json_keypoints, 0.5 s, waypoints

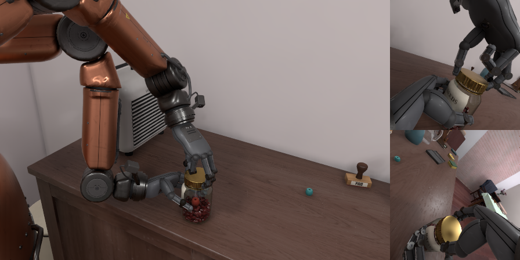R 528 -42 108, 0 0 -100, 19 -98 0, 49, tips 8 9 104, 21 70 105, 6 71 105, -8 36 47. L 528 -41 50, 58 -77 -27, -80 -60 0, 59, tips 12 -3 104, 18 -74 105, 4 -75 106, -10 -76 102. Camera 256 -577 527, 39 80 -46, 91 -42 4
{"right": {"points": [528.4, -41.9, 228.5, 521.9, -8.3, 108.4, 534.9, -75.9, 108.5], "thumb": [8.3, 9.3, 104.0], "index": [21.3, 70.3, 105.3], "middle": [6.1, 71.2, 105.1], "ring": [-8.1, 35.7, 47.1]}, "left": {"points": [458.3, 51.2, 81.6, 496.4, -64.9, 49.6, 559.4, -17.3, 49.4], "thumb": [12.4, -2.9, 104.4], "index": [17.8, -74.1, 105.2], "middle": [3.7, -74.8, 105.6], "ring": [-10.3, -75.7, 102.4]}}

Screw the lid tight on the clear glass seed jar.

{"right": {"points": [527.9, -41.6, 228.6, 517.1, 6.5, 108.4, 538.9, -90.5, 108.7], "thumb": [11.6, -9.7, 103.0], "index": [20.6, 85.8, 105.4], "middle": [6.3, 87.3, 105.1], "ring": [-8.2, 34.7, 51.0]}, "left": {"points": [456.7, 49.4, 81.5, 489.5, -72.4, 49.4, 568.1, -9.6, 49.2], "thumb": [13.5, 16.6, 101.0], "index": [17.9, -88.4, 105.2], "middle": [3.7, -90.7, 105.7], "ring": [-10.4, -89.5, 102.5]}}
